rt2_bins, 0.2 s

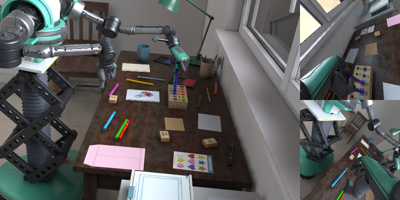R 350 -259 199, 0 0 -100, -17 99 0, 14, tips 18 26 107, 17 67 108, 7 43 74, -10 40 66, -22 39 59. L 665 74 147, 2 -8 -100, -64 76 -7, 10, tips 18 -29 107, 17 -65 108, 6 -44 70, -10 -40 62, -21 -40 57. Base. Camera 570 -1510 780, -2 90 -44, 100 6 8

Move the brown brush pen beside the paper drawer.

0 128 128 128 128 128 128 217 128 128 128 128 128 128 128 128 128 128 128 128 128 128 128 128 128 128 128 128 128 229 128 128 128 128 128 128 128 128 129 128 128 129 128 128 129 128 128 128
